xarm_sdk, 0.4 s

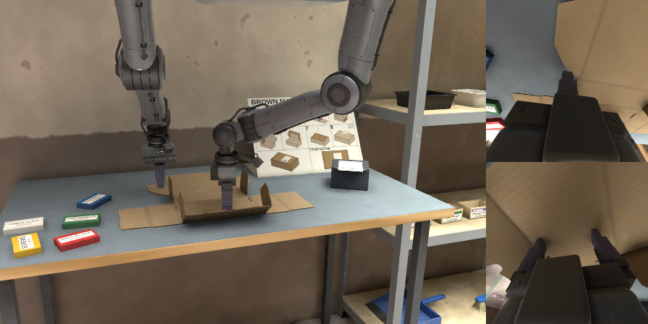R 373 -20 15, 0 1 -100, 96 -26 0, 91. L 550 145 40, 0 0 -100, 0 -100 0, 0. Base. Camera -779 305 467, 92 -30 -26, -31 -95 0
right.set_servo_cartesian([372.7, -20.2, 14.7, 180.0, -0.4, 74.8])
right.set_gripper_position(826)
left.set_servo_cartesian([549.5, 144.9, 40.4, -179.8, 0.2, -0.1])
left.set_gripper_position(0)
base.move(0.0, 0.0, 0.0)

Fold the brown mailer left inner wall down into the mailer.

right.set_servo_cartesian([366.0, -25.2, -0.1, 180.2, -0.1, 74.7])
right.set_gripper_position(836)
left.set_servo_cartesian([550.4, 124.5, 26.3, -179.8, 0.1, -0.1])
base.move(0.1, 0.0, 0.0)
